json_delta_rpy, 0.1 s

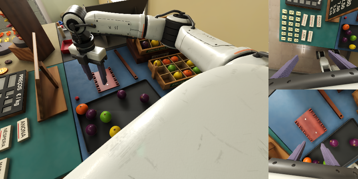R 527 -184 95, 0 -1 -100, -89 -45 0, 65. L 364 249 279, 0 0 -100, 0 -100 0, 128. Base. Head -42 52. Camera 126 -50 515, 46 -41 -79, -67 -74 0

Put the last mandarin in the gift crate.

{"right": {"position": {"x": -8.6, "y": 23.2, "z": -1.2}, "rotation": {"roll": -0.1, "pitch": 0.0, "yaw": -0.8}}}
